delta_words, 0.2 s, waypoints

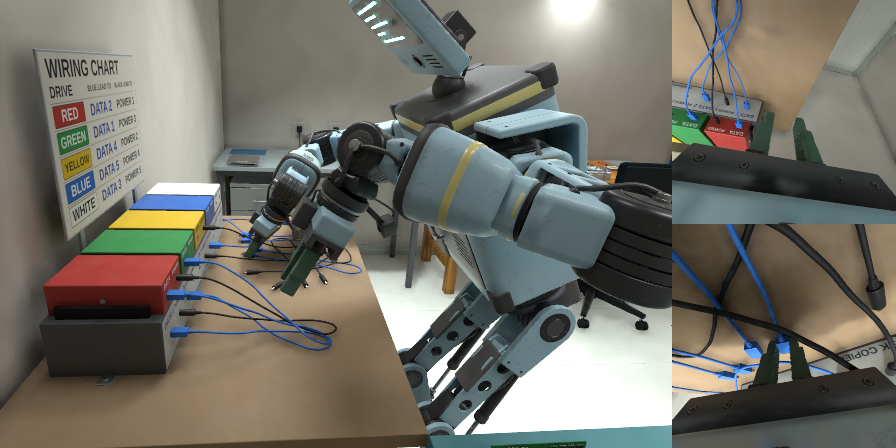R -202 472 1074, -48 87 12, -25 0 -97, 16. L -51 285 555, -49 87 -6, 10 -1 -99, 28. Base. Camera 1288, 2 34 94, 100 -5 0

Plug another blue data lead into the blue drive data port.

R right 20 up 20 near 10 cw 1 close 16 L down 1 away 1 B500500500
